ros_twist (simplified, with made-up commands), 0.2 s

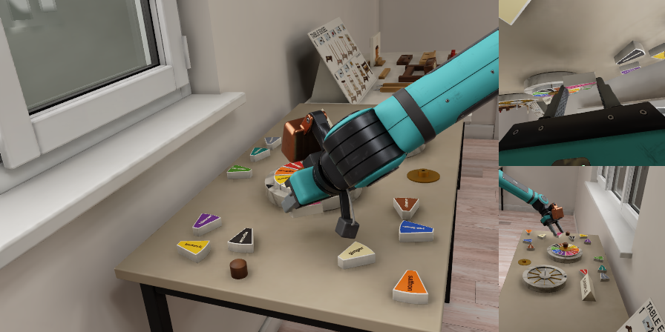R 673 -15 69, 47 -59 -65, 78 63 -1, 53. Camera 551 712 447, 26 -89 -38, -97 -24 -10

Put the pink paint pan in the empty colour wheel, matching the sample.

twist: {linear: {x: -0.081, y: -0.219, z: 0.072}, angular: {x: 0.50, y: 0.32, z: 0.30}}
gripper: {position: 0.043}
